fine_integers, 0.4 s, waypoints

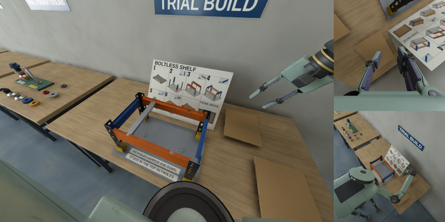R 659 -166 248, 16 34 -93, 45 81 37, 42. Base. Head 23 45. Camera 231 32 501, 66 28 -70, 39 -92 0
65919,-16551,24826,7565,29218,5780,4157,0,0,0,3969,7791

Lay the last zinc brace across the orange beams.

75021,-15794,20117,13602,28949,7372,4157,1,8,1,3977,7792
